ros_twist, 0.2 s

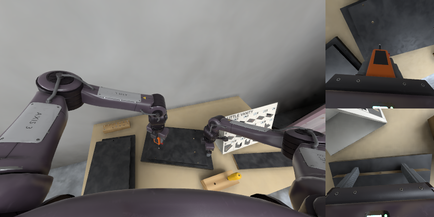R 419 -315 806, -2 -18 -98, -99 11 0, 110. L 406 25 967, -3 1 -100, -48 -88 0, 42. Base. Head 0 50. Camera 131 -3 1571, 64 0 -77, 0 -100 0

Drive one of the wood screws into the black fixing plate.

right_twist: {linear: {x: -0.002, y: 0.000, z: 0.001}, angular: {x: 0.00, y: 0.00, z: 0.00}}
right_gripper: {position: 0.110}
left_twist: {linear: {x: -0.008, y: 0.002, z: -0.024}, angular: {x: 0.01, y: -0.02, z: 0.00}}
left_gripper: {position: 0.032}
cmd_vel: {linear: {x: 0.000, y: 0.000}, angular: {z: 0.00}}
head: {pan: 0.00, tilt: 0.00}
